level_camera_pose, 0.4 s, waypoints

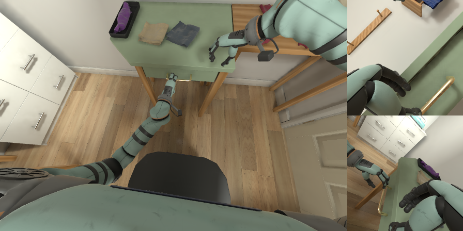R 148 333 325, -5 100 3, -86 -6 51, 28, tips 13 19 104, 17 59 105, 4 60 106. L -15 492 352, 18 64 74, -15 77 -62, 32, tips 13 -17 104, 18 -61 105, 3 -62 105. Base. Camera 1202, -4 94 33, 100 4 0
R537583331495600503414494551028t500500500i500500500m500500500 L496623338518564574485577438032t500500500i500500500m500500500 B500500500

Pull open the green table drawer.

L498634350520557579487582444032
